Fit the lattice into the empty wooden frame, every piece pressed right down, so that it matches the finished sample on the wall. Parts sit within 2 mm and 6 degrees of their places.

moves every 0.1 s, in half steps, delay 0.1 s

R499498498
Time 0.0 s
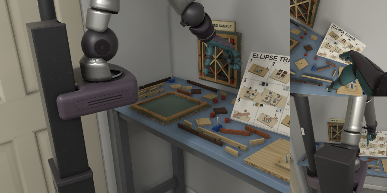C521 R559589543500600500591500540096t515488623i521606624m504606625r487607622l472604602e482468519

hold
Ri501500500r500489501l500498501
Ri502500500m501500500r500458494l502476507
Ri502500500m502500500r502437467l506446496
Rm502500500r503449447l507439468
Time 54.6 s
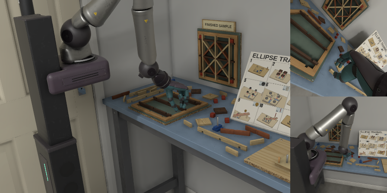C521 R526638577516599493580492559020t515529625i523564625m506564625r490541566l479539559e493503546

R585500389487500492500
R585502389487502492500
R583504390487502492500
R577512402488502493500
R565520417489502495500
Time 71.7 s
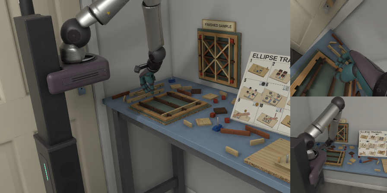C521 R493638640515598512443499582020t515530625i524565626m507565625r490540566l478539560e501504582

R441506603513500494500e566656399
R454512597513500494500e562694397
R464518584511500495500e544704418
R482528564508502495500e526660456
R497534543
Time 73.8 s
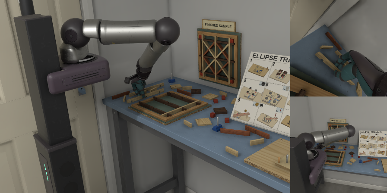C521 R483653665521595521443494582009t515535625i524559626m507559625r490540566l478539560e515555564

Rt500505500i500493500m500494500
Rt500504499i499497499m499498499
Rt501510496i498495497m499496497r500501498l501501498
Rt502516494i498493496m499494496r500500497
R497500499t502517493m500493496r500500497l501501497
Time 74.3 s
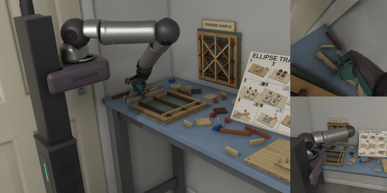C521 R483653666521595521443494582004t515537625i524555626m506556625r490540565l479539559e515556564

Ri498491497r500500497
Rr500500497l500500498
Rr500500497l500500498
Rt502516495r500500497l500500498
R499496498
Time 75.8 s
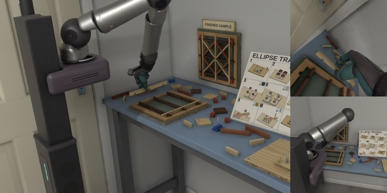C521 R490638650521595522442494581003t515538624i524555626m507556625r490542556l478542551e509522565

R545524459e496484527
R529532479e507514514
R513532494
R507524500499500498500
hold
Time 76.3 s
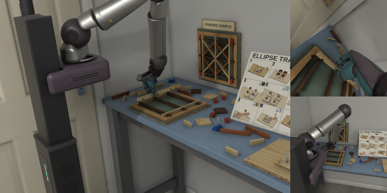C521 R498644643520595522441494581003t515538624i524555626m507556625r490542556l478542551e508516571

hold
hold
R497500499
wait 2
R498502497
R495506496
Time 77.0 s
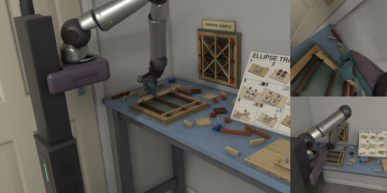C521 R498645643521595522441494581003t515538624i524555626m507556625r490542556l478542551e509518571

R494508494500502500500
R494508494
R496506493
R497504495
R498508497
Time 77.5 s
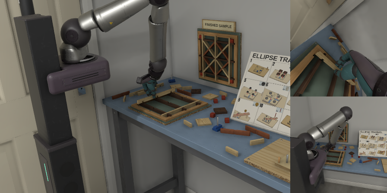C521 R497646643521595522442494581003t515538624i524555626m507556625r490542556l478542551e509520569

R497512499
R499518498
R497518499
hold
R497506499
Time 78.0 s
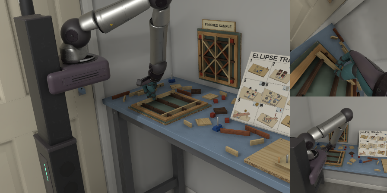C521 R497649642521595522442494581003t515538624i524555626m507556625r490542556l478542551e510523568

hold
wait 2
R499502498t503520493i498489496m499492497
Rt505530486i497484493m498487494
R499506498t505533483i496482491m498485492
R497506499t505534482i495482491m499484491r500501500
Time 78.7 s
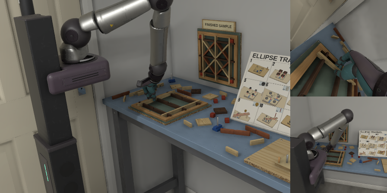C521 R497650642521595522442494581002t515538624i524555626m506556625r490542556l478542551e511525568

R497508499m500484492
R500508500i493483492
hold
hold
R499506498
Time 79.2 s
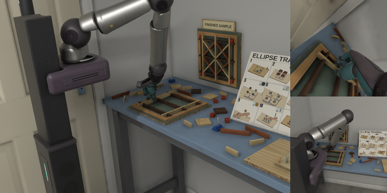C521 R497651642521595522442494581002t514538624i528553625m503555625r490543556l478542551e511525568

Ri492482491
hold
R500506500
R500504500
R498500501
R497500499t503518493i499490496m502491496
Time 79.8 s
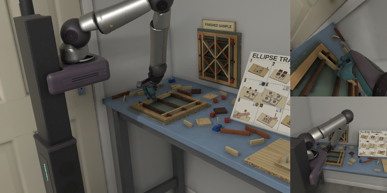C521 R497651642521595522442494581002t513538624i521554625m503555625r490543556l478542551e511525568

Rt499500500i501500500m500499500
Rt500498500i500502500m499502500
Rt500496500i500504500m499504500
Rt501496500i500506500m500506500r500499502l500499501
Rt502496500i501505500m502505500r500500504l500499503
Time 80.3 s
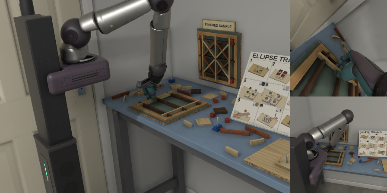C521 R497651642521595522442494581009t513534624i521557625m503558626r490543556l478542551e511526568

R499498498t502498500i502503500r500499504l500499503
Rm502501500l501498506
Rm502500500r500497504l500500503
Rr500498504l500501503
Rr500499504l500500502
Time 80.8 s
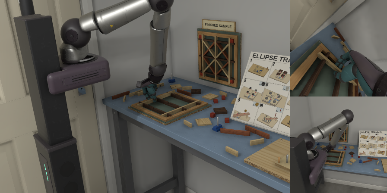C521 R497651642521595522442494581015t515532624i523561625m506562626r490540562l478540557e511525568

Rr500500502l500500501
R496492498r500500502l501499501
R495478496
R503466498497500502500
R523462509488500508500l500500501
R547468524480500513500
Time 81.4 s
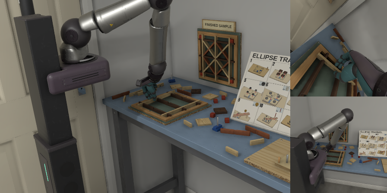C521 R497648642521595521442495581015t515531624i523561625m506562626r490540566l479539559e510522569

R568476541472500516500
R576486546470500517500
R573492545469500515500e457492643
R562496536473500513500
R549498527478500510500
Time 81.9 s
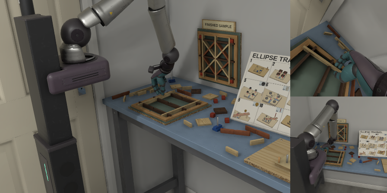C521 R509644648510599505442502581015t515531624i523561625m506562626r490540566l478540560e501510601

R535502517486500507500
R521506510492502505500
R511510505
R503514501
R499516498500500500500
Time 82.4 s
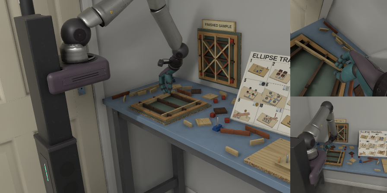C521 R516645652504600494442508581015t515531624i523561625m506562626r490540566l478540560e499514613

R499518498
R501518497
R501522497
R502524496i501503501
Rm501504501
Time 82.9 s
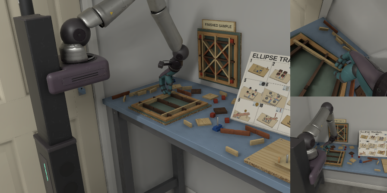C521 R516647653504600494442507581013t515531624i523559624m506559624r490540566l478540560e499516613

R501516494
Ri500505502
Ri500506502m500504502
Rm500505502
R501514494i501507503
R501500494i501508503
R498488494i501508503m500505503
R484480487i501508502
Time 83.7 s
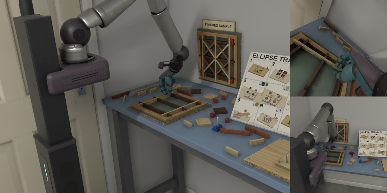C521 R516647652504600494442507581014t515531624i523560625m506562625r490540566l478540560e500516613

R469478482
R466488477i500499499m500498499
R471502481i500495499m500497498
R483512489
R492516496
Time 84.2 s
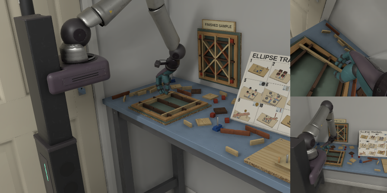C521 R512645649505600494442508581018t515531624i524565626m506564626r490540566l478540560e498512612

R498516497m500499500e509514496
R501516497e511514495
R501514497
R499518496i499500500
hold
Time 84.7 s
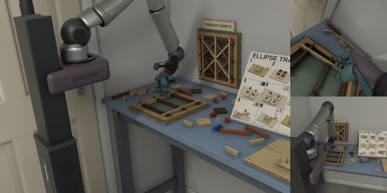C521 R511648649504600494442507581015t515531624i524561626m506561624r490540566l478540560e500514611

R501516494m500502502
Rm500503503
Rm500504503
Ri500502500m501505504
Rm501507505
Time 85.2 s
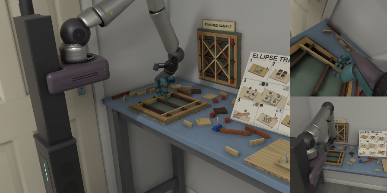C521 R510648650504600495442507581014t515532624i523562626m506558622r490540566l478540560e500514611

R504502492497502499500i501501500m501507506
R503486493m500508506
R499466506m500508506
R488450529m500507504
R474444563500500500500t500496500i500503500m500505500
R461454593m500500497e461476542
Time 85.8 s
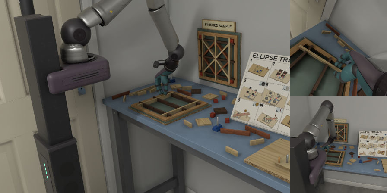C521 R511644651504600494442508581018t515532624i524563626m506566629r490540566l478540560e497511612

R453472615501500502500
R451486626m500498498
R453494629504500502500
R451502630
R455508621t500503500i499498500m500498500e471536565
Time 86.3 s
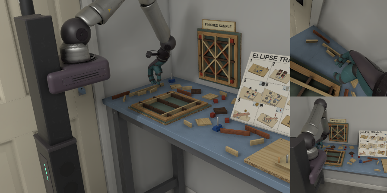C521 R502638674504600494442507581023t515528624i524566626m506566625r490540566l478540560e489509623

R459516608503500501500t501512497i499493498m500494498r500500498l501500498
R467526581t500504499i499497499m500498499r500501500l501500500
R479534552t501512496i499493498m500493497r500501498l500500498
R489536524t500498501i500501501m500500501r500500501l500500501
R497532507t501507498i500497499m500496499r500500498l500500499
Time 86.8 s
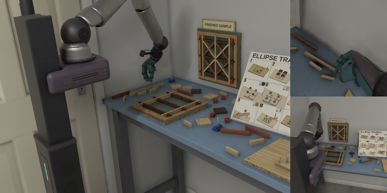C521 R495642695503600495442505581010t515536622i523561624m506562624r490541565l479540559e484517635

R500520500t499492503i501504501m500503502r500500501l500499501
R499510498t499494502i501502501r500500501
hold
hold
hold
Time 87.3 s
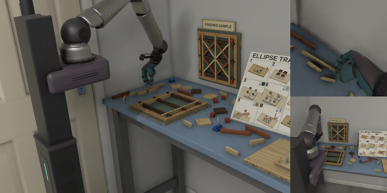C521 R494647696503600496442505581015t515532624i524562625m506562625r490540566l478539559e485521637

hold
hold
R499498496
R501498494
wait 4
R501504502
R502512506
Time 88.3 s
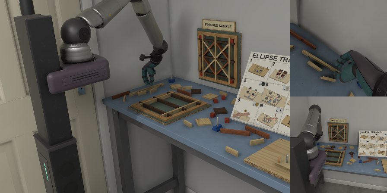C521 R494647696503600496442505581016t515531624i524562625m506562625r490540566l478539559e485521636

R501522504
R501530502t500505500i500495500m500495500
R502528499
R501524497i500494500m500495500
R501514497t500504500i500494500m500495500
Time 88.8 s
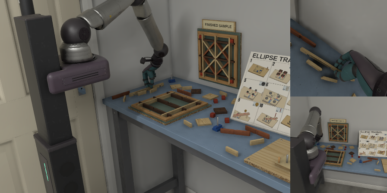C521 R495652697503600496442505581008t515535624i524558626m506558625r490540566l478539559e486525638

Rt500499500i500494500m500495500
Rt500501499i499498499m500499499
Rt501508497i499497498m499498498r500500499
Rt502516495i498496497m499496497r500500497l501501498
Rt502517494i498494497m499494497
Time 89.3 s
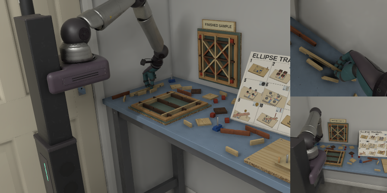C521 R495653697503600496442505581005t514536624i524555625m506556625r490540565l479539559e486526638

Rt502515495i498493497r500500497l501501497
Rr500500497
Rm500493497l500500498
Ri499492497r500500497l500500498
hold
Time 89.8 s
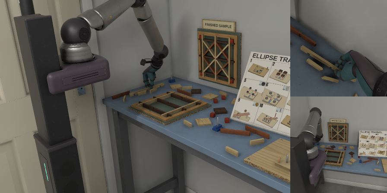C521 R495653697503600496442505581003t515537624i523555625m506556625r490540561l479540555e486526638

R499496498r500500497l500501498
R499480498
R499460496r500501498l500501498e498472489
R505438485501500502500
R510426467
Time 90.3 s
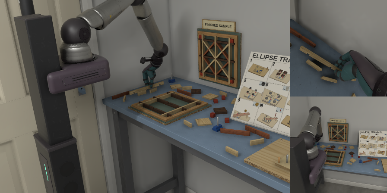C521 R495650697503600496442505581003t515537624i524555625m506556625r491541558l479541552e486525638

R522432435502500503500r499501499l500501499
R536446405504500502500
R546466381505500504500e541458420
R550482372505500504500r500501499e548472416
R549492367505500504500
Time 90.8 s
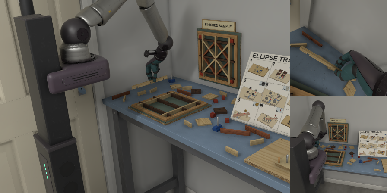C521 R501638681501600498442502581003t515537624i524555625m506556625r490542557l478542551e489512627

R549496367505500504500
R549498367505500504500
R552500368505500504500e538498423
R552502368505500504500e536502424
R549504370503500505500e534508425
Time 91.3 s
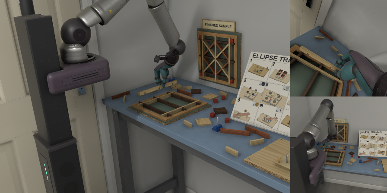C521 R511638654499600502442497581003t515537624i524555625m506556625r490542556l478542551e497509610

R543510380503500505500
R537516399
R527524428
R515532454501500502500
R508530476
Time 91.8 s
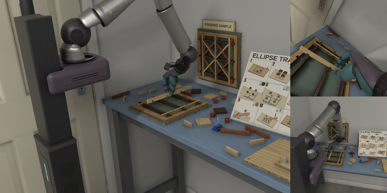C521 R519641633496600505442494581003t515537624i524555625m506556625r490542556l478542551e504512597

R501524490
R498514497
hold
hold
hold
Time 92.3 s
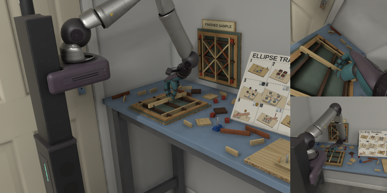C521 R520645631496600505442494581003t515537624i524555625m506556625r490542556l478542551e506516596

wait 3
R498500501
hold
hold
R500500500502502496500
R501502497504502492500
hold
hold
R499508498
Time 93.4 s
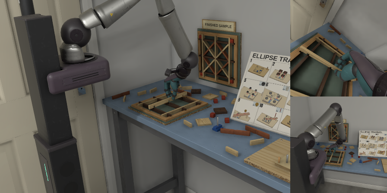C521 R520646631499600507443494582003t515537624i524555625m506556625r490542556l478542551e506516594

R500516500
R499520498
R499520498
hold
hold
